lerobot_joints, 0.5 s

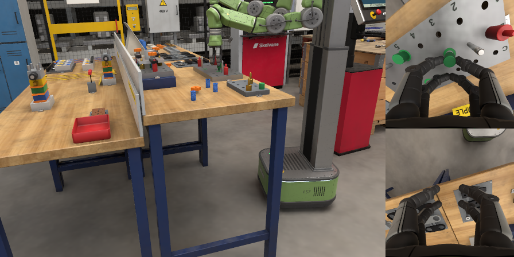R joints 26 8 87 22 109 160 -7, 511 -407 1070, 0 0 -100, 0 100 0, 36, tips 18 -26 146, 18 26 147, -18 26 147, -18 -26 147. L joints -6 -3 74 36 52 -137 -46, 545 145 948, 0 0 -100, 25 97 0, 18, tips 18 16 146, 18 -18 146, -18 -5 142, -18 6 142. Torso joints 745. Base. Camera 666 1796 1225, 1 -93 -37, -100 0 -4
{"right_j1.pos": 26.0, "right_j2.pos": 8.2, "right_j3.pos": 86.9, "right_j4.pos": 22.1, "right_j5.pos": 109.0, "right_j6.pos": 160.4, "right_j7.pos": -7.0, "right_grip.pos": 28, "right_thumb_x.pos": 18.4, "right_thumb_y.pos": -26.0, "right_thumb_z.pos": 146.5, "right_index_x.pos": 18.4, "right_index_y.pos": 25.6, "right_index_z.pos": 146.7, "right_middle_x.pos": -18.4, "right_middle_y.pos": 25.6, "right_middle_z.pos": 146.7, "right_ring_x.pos": -18.4, "right_ring_y.pos": -25.6, "right_ring_z.pos": 146.7, "left_j1.pos": -6.4, "left_j2.pos": -2.5, "left_j3.pos": 73.6, "left_j4.pos": 36.5, "left_j5.pos": 51.9, "left_j6.pos": -137.1, "left_j7.pos": -46.4, "left_grip.pos": 14, "left_thumb_x.pos": 18.4, "left_thumb_y.pos": 16.2, "left_thumb_z.pos": 146.0, "left_index_x.pos": 18.4, "left_index_y.pos": -17.5, "left_index_z.pos": 146.3, "left_middle_x.pos": -18.4, "left_middle_y.pos": -5.5, "left_middle_z.pos": 142.1, "left_ring_x.pos": -18.4, "left_ring_y.pos": 5.9, "left_ring_z.pos": 142.3, "t1.pos": 745.5, "forward.pos": 0.0, "left.pos": 0.0, "turn_left.pos": 0.0}

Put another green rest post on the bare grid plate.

{"right_j1.pos": 26.0, "right_j2.pos": 8.2, "right_j3.pos": 86.9, "right_j4.pos": 22.1, "right_j5.pos": 109.0, "right_j6.pos": 160.4, "right_j7.pos": -7.0, "right_grip.pos": 28, "right_thumb_x.pos": 18.4, "right_thumb_y.pos": -25.9, "right_thumb_z.pos": 147.0, "right_index_x.pos": 18.4, "right_index_y.pos": 25.9, "right_index_z.pos": 146.7, "right_middle_x.pos": -18.4, "right_middle_y.pos": 25.9, "right_middle_z.pos": 146.7, "right_ring_x.pos": -18.4, "right_ring_y.pos": -25.9, "right_ring_z.pos": 146.8, "left_j1.pos": -6.4, "left_j2.pos": -2.7, "left_j3.pos": 72.2, "left_j4.pos": 37.2, "left_j5.pos": 50.8, "left_j6.pos": -135.6, "left_j7.pos": -47.4, "left_grip.pos": 3, "left_thumb_x.pos": 18.4, "left_thumb_y.pos": 1.7, "left_thumb_z.pos": 139.8, "left_index_x.pos": 18.4, "left_index_y.pos": 6.5, "left_index_z.pos": 135.3, "left_middle_x.pos": -18.4, "left_middle_y.pos": 3.9, "left_middle_z.pos": 137.4, "left_ring_x.pos": -18.4, "left_ring_y.pos": -3.3, "left_ring_z.pos": 137.6, "t1.pos": 745.5, "forward.pos": 0.1, "left.pos": 0.0, "turn_left.pos": 0.0}
